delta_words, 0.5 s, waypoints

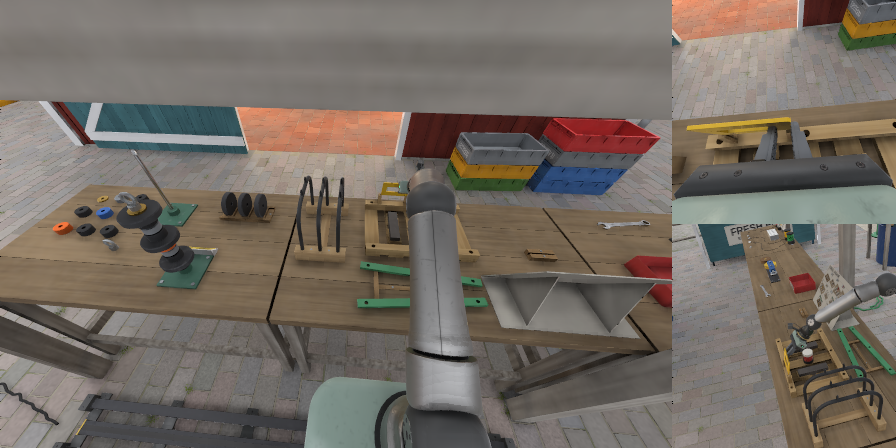R 317 640 830, 6 71 71, 100 0 -9, 19. Base. Camera 1599, 0 72 70, 100 0 0

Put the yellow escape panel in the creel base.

R left 1 down 6 away 8 tipnear 8 close 19 B500500500
